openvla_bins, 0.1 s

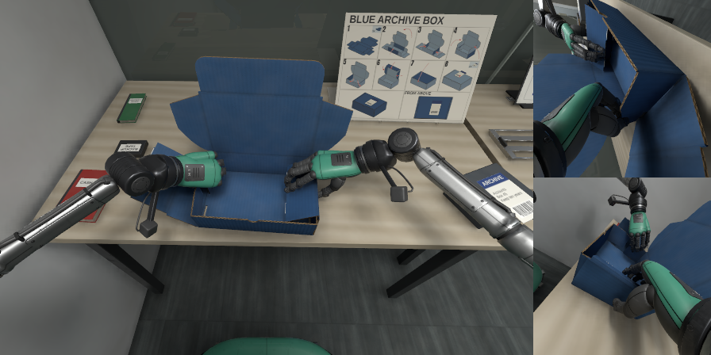R 105 36 595, -29 57 77, -95 -24 -18, 60, tips 15 28 123, 20 103 125, 4 102 124, -13 101 121, -28 95 107. L -140 -7 616, -9 -9 99, -100 -2 -10, 0, tips 14 -37 123, 21 -49 125, 4 -50 124, -12 -50 121, -28 -49 110. Base. Head 0 45. Camera 1292, 0 -62 -79

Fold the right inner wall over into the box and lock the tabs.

128 126 123 128 126 133 118 128 128 128 128 129 128 128 131 128 128 128 128 128 128 128 128 128 128 128 128 128 0 128 128 128 128 128 128 128 128 128 128 128 128 128 128 128 128 128 128 128 128
